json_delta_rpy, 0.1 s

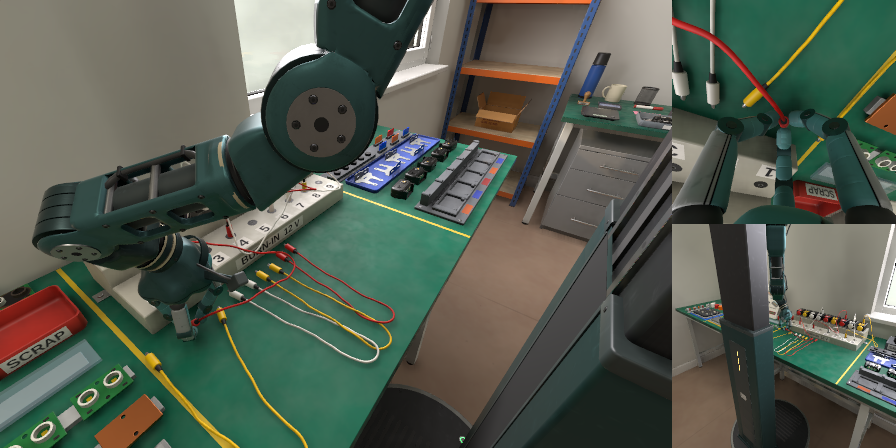R 374 189 27, 7 4 -100, 8 100 4, 12, tips 0 -14 152, 12 7 152, -12 7 151. Base. Camera 7 304 442, 48 -66 -58, -80 -60 2

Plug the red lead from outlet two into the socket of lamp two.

{"arm": {"position": {"x": -0.3, "y": -0.5, "z": 0.8}, "rotation": {"roll": -0.5, "pitch": 0.9, "yaw": 0.2}, "grip": 0.00}}
